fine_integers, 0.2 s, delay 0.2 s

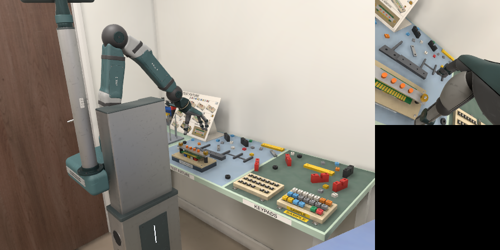R 18 -407 1067, 0 0 -100, -14 -99 0, 96, tips 16 -12 123, 21 101 126, 4 106 125. Base. Camera -987 507 1518, 72 -62 -30, -66 -74 -6
1764,-40687,106748,31335,-2180,-18,9600,1562,-1174,12305,2119,10125,12565,398,10640,12533,0,0,0

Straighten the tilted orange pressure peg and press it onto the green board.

done
